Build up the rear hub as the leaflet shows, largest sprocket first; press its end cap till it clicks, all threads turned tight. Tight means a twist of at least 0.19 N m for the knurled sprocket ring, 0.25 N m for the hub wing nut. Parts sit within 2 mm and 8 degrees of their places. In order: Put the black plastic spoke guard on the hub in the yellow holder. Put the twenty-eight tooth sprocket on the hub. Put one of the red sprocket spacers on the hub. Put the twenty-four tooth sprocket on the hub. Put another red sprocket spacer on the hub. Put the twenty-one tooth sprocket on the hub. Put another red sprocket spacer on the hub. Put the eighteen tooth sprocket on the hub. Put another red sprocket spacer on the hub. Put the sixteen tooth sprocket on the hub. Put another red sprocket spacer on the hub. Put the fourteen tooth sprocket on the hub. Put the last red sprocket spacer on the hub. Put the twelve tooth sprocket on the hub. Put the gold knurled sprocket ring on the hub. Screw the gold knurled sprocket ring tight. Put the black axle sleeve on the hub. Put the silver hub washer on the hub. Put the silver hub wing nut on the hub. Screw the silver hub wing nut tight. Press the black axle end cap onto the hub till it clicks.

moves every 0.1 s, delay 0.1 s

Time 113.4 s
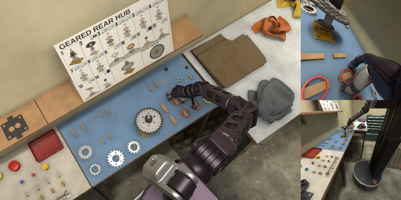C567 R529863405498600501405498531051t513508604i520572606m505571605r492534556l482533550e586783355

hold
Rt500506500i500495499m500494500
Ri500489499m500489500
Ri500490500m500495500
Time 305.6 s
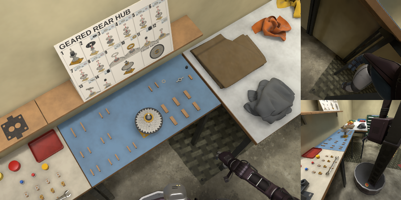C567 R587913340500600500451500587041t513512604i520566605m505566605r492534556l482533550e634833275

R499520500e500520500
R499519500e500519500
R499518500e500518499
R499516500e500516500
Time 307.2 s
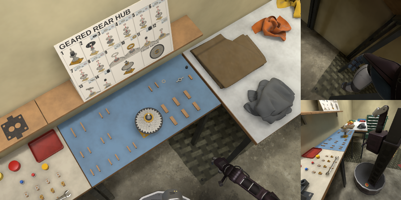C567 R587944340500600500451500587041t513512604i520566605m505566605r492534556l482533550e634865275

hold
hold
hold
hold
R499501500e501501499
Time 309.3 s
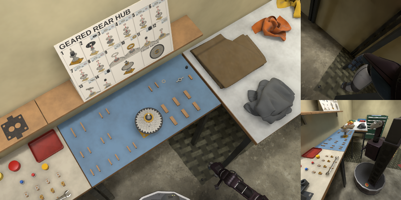C567 R587973340500600500451500587041t513512604i520566605m505566605r492534556l482533550e634893275

R500521500e500521500
R500521500e500521500
R499521500e500521500
R499521500e500521500
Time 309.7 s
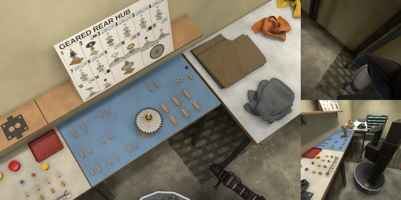C567 R587982340500600500451500587041t513512604i520566605m505566605r492534556l482533550e634902275

R500520500e500520500
R500520500e500520500
R500519500e500520500
R499521500e500522500
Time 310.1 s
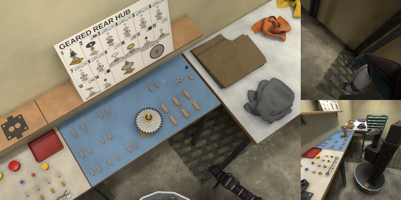C567 R587990340500600500451500587041t513512604i520566605m505566605r492534556l482533550e634910275

R499522500e500523500
R499523500e500523500
R500521500e500521500
R500521500e500521500
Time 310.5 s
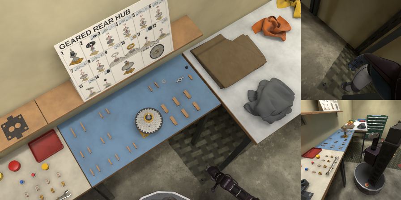C567 R587999340500600500451500587041t513512604i520566605m505566605r492534556l482533550e634920275

R500521500e500521500
R500521500e500521500
R500520500e500521500
R500520500e500521500
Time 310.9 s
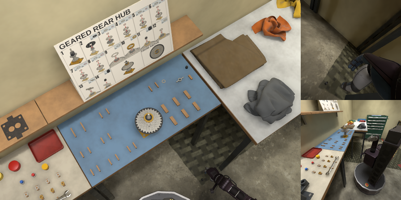C567 R587999340500600500451500587041t513512604i520566605m505566605r492534556l482533550e634928275

R499521500e500522500
R499521500e500522500
R499522500e500522500
R500521500e500521500
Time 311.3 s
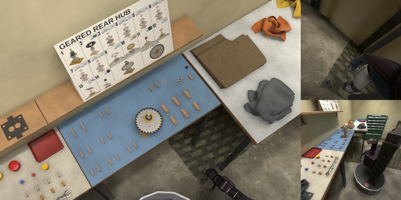C567 R587999340500600500451500587041t513512604i520566605m505566605r492534556l482533550e634937275

R500520500e500520500
R500517500e501518499
R500513500e501515499
R500509500e501511499
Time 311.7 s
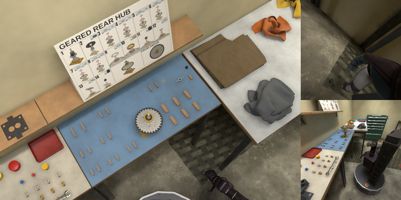C567 R587999340500600500451500587041t513512604i520566605m505566605r492534556l482533550e634946275

R500505500
hold
hold
R504516499500502500500t500498500i500503500m500503500
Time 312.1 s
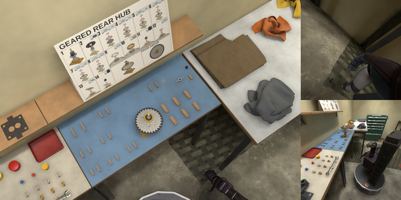C567 R587999340500600500451500587041t513512604i520566605m505566605r492534556l482533550e634949275

R508531498500504500500
R509538497500505501500m500502500
R510537497500505500500
R510537497500505500500
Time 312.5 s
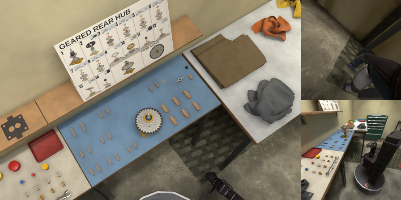C567 R590999339499600500456500590045t512511604i520568605m506569605r492534556l482533550e632954275

R509534497500504500500
R506525498500503500500
R503515500
R501510501
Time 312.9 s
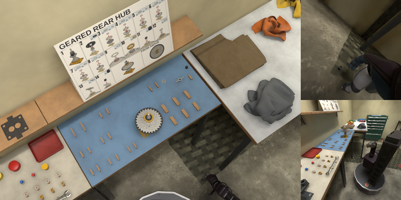C567 R593999338499600500460500592045t512511604i520569605m506568605r492534556l482533550e630963274

R500508500
hold
R500501500
hold
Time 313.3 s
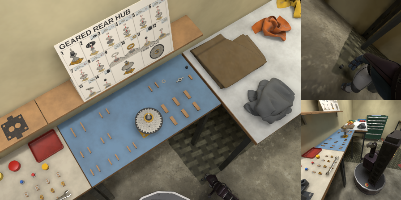C567 R593999338499600500461500592045t512511604i520569605m506568605r492534556l482533550e628966274

hold
R500500500
hold
R501500500
hold
R501500500
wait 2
R500506500
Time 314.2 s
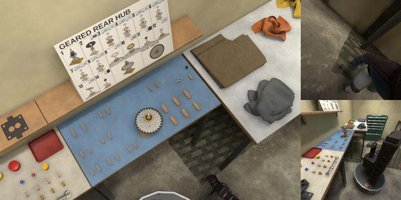C567 R594999338499600500461500592045t512511604i520569605m506568605r492534556l482533550e628966274

R500511500
R499513499
R499513499
R499511499
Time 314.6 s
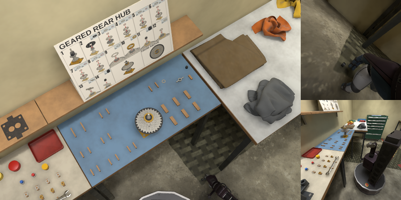C567 R594999338499600500461500592045t512511604i520569605m506568605r492534556l482533550e627968275

R497508500
R496504499
R495501499
R494499499
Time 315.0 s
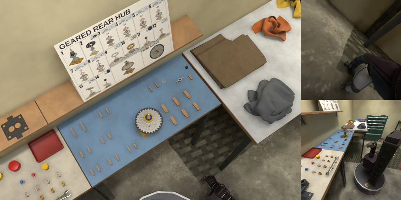C567 R593999338499600500461500592045t512511604i520569605m506568605r492534556l482533550e626971275

R494499499
R495498499
R496496499t500506500i500495500m500495500
R497492499
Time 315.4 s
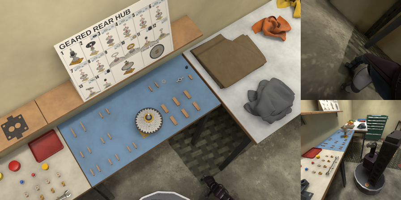C567 R590999337499600500460500592045t512511604i520568605m506568605r492534556l482533550e625972274

R498489501i500495500m500495500
R492490506t500504500i500495500m500495500
R485494510t500504500i500495500m500495500
R481496512t501508499m500496499r500500499l500500499
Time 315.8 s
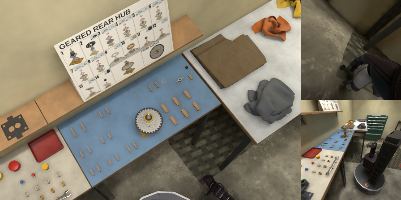C567 R588999339499600500461500592032t513517605i520561605m505561605r492534556l482533550e626971274

R482496511t500502500m500498500r500499500l501500500
R489497507t501509498i500494499m500495499r500500499l500500499
R496499503t499498500i501500500m500500501r500500501l500500501
Ri500501500m500501500
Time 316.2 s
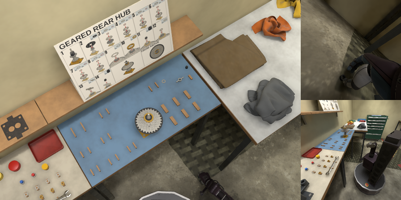C567 R582999342499600500461500592020t513524604i520556605m505557605r492534555l482533550e624974276

Rt499495501
R500501500i500501500
R500507500501500499500l500500499
R499513501
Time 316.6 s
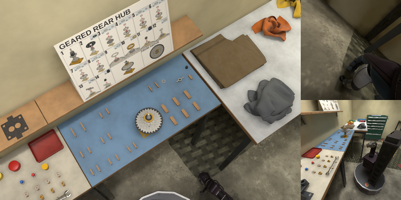C567 R582999343499600500461500592026t512520604i520559605m505559605r492534556l482533551e623974276

R499516501
R500514500
R500510500
R500506500
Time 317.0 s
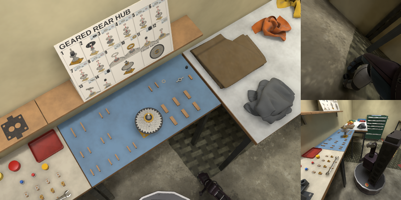C567 R582999343500600501461499592027t512519604i520559605m505559605r492534556l482533550e621978277

hold
hold
Rt500505500i500495500m500496500
hold
Rt500505500i500495500m500496500
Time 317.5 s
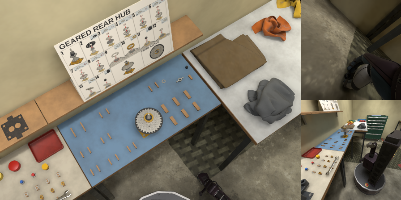C567 R582999343500600501460499592025t512520605i520558605m505558605r492534556l482533550e620979277

Rt500505500i500495500m500495500
Rt500505500i500495500
Rt500506500i500495500m500495500
Rt500507499i500495500m500495500
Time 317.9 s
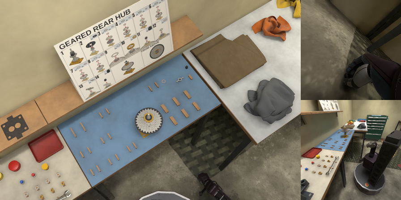C567 R582999343500600501461500592015t512524605i520551605m505552605r492534556l482533550e620979277

Rt500508499i500495500m500495500
Rt500505499i500499500m500499500r500500499
Rt501510497i499497498m500498498r500500498
Rt501512497m499497498r500500497l501500498
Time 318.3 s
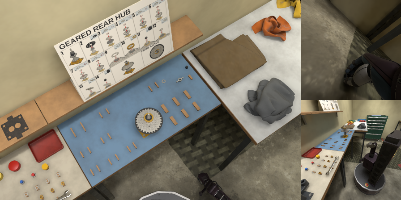C567 R582999343500600501461500592011t512525606i521548606m506549606r492534556l482533550e620979277

Rt501512497i499495498m499495498
Rt501511497r500500498l501500498
Rr500500498l500500498
hold
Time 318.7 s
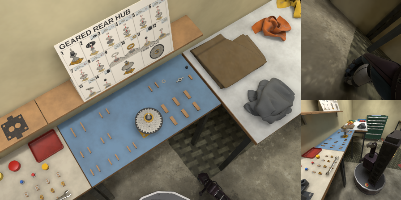C567 R582999343500600501461500592009t512527605i521548605m505549605r492534553l483533548e620979277

Rr500500498l500500498
R500498500
R500495500r500500498l500501498
R500492500
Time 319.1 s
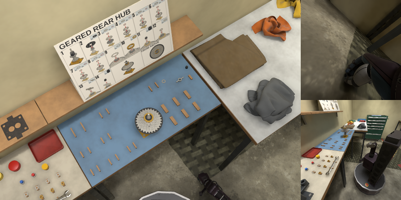C567 R582999343500600501461500592009t512527605i521548605m505549605r492534550l482533545e620979277

R499491500
R500488500i498494498r499501499l500501499
R500485500
R500482500
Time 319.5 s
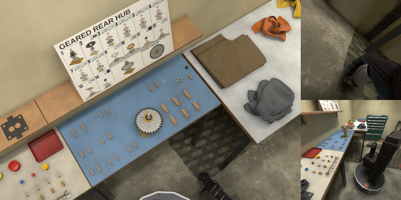C567 R582999343500600501461499592009t512527605i520548605m505549605r492534549l482534544e622977276

R500480500
R500471500
R500462500
R500456500
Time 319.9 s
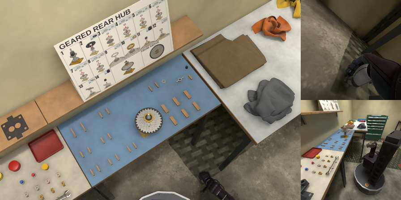C567 R582999343500600501461499592009t512527605i520548605m505549605r491535549l482535544e625971276

R500455500
R499456500
R499456500
R500456500
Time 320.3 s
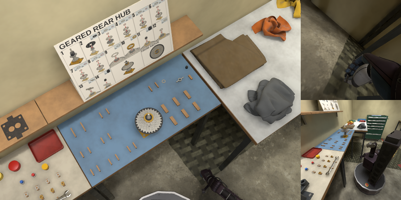C567 R582999343500600501461499592009t512527605i520548605m505549605r491535549l482535544e631959275

R500456500
R500455500
R500457500
R500456500
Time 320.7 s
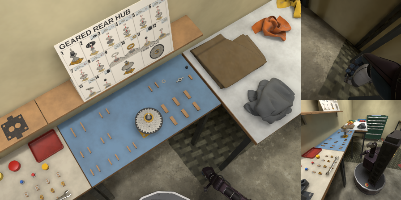C567 R582999343500600501461499592009t512527605i520548605m505549605r491535549l482535544e634947275

R500456500
R499456500
R499456501
R500456500
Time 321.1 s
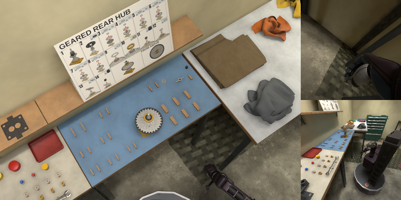C567 R582992343500600501461499592009t512527605i520548605m505549605r491535549l482535544e635936273

R500459500
R499475500
R499490500
hold
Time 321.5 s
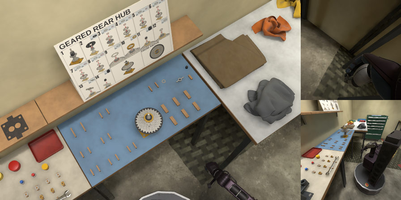C567 R582979343500600501461499592009t512527605i520548605m505549605r491535549l482535544e636930271

hold
hold
R500498501
R500495500e500496500
R500490500e500491500
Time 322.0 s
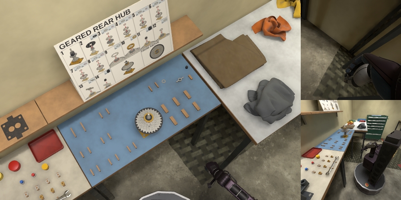C567 R582978343500600501461499592009t512527605i520548605m505549605r491535549l482535544e636930271

R499486500e500486500
R499483500t501509498r500501499e500482501
R500480500e500479500
R500476500e500477500
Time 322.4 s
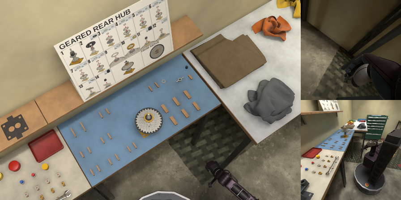C567 R582972343500600501461499592009t512527605i520548605m505549605r491535548l482535544e636925271

R500473500e500476500
R499473500e500476500
R500475500e500476501
R499476500e500476500
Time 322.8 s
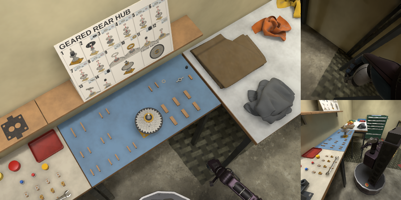C567 R582961343500600501461499592009t512527605i520548605m505549605r491535548l482535544e636915271

R500475500e500476500
R499475500e500476500
R500476501e500475500
R499478500e500476501
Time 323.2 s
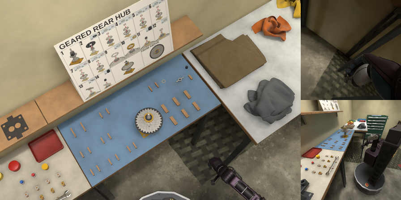C567 R582951343500600501461499592009t512527605i520548605m505549605r491535548l482535544e636905271

R500477500e500476500
R499476500e500476500
R499476500e500476500
R499476500e500476500
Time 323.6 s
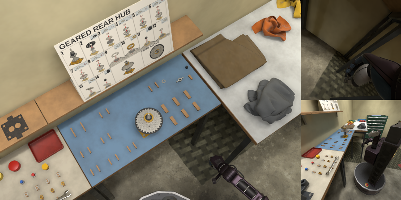C567 R582941343500600501461499592009t512527605i520548605m505549605r491535548l482535544e636895271

R500476500e500476500
R500476500e500475500
R499476500e500475500
R499476500e500476500
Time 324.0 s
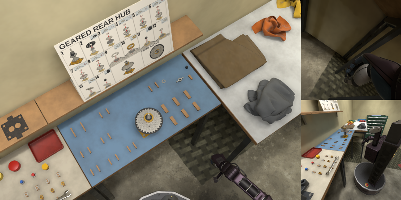C567 R582931343500600501461499592009t512527605i520548605m505549605r491535548l482535544e636885271

R499478500e500477500
R500477500e500476500
R500477500e500476500
R500476500e500475500
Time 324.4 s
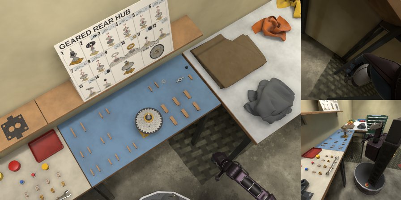C567 R582921343500600501461499592009t512527605i520548605m505549605r491535548l482535544e636876271

R499476500e500476500
R499476500e500476500
R499476500e500476500
R499477500e500476500
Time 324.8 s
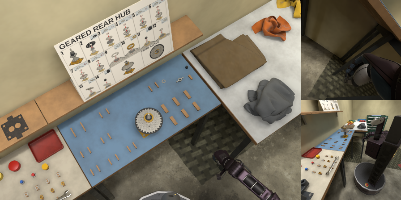C567 R582911343500600501461499592009t512527605i520548605m505549605r491535548l482535544e636866271

R499476500e500476500
R499476501e500475500
R499479500e500476500
R499484500e500478500
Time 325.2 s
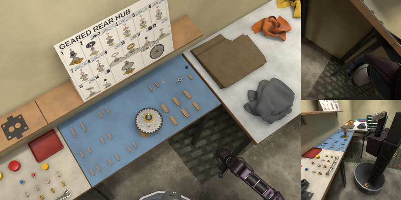C567 R582901343500600501461499592009t512527605i520548605m505549605r491535548l482535544e636856271

R500487500e500482500
R500490500e500488500
R499494500e500495499
Re499498499
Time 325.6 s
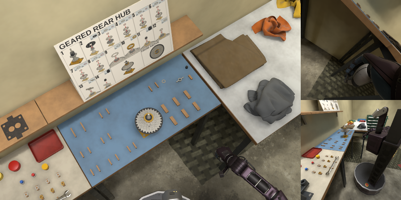C567 R582897343500600501461499592009t512527605i520548605m505549605r491535548l482535544e636848271

hold
hold
hold
R499498500
R499496500e500496500
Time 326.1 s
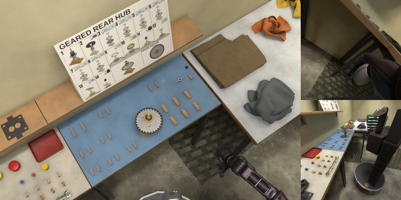C567 R582896343500600501461499592009t512527605i520548605m505549605r491535548l482535544e636848271

R499492500e500491500
R499488501e500487500
R500485501e500484500
R500481500e500480500
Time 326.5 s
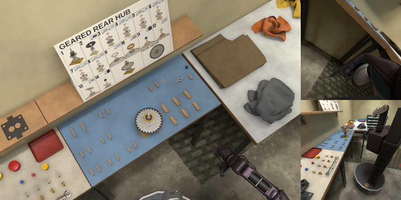C567 R582893343500600501461499592009t512527605i520548605m505549605r491535548l482535544e636845271

R499477500e500476500
R499474500e500475500
R499471500e500475499
R499471500e500475499
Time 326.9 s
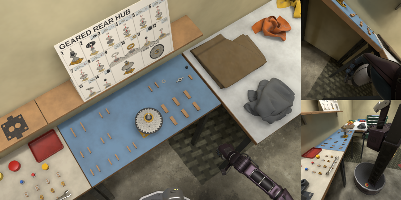C567 R582883343500600501461499592009t512527605i520548605m505549605r491535548l482535544e636836271

R499474500e500475500
R499477500e500476500
R499478500e500477500
R499477500e500476500
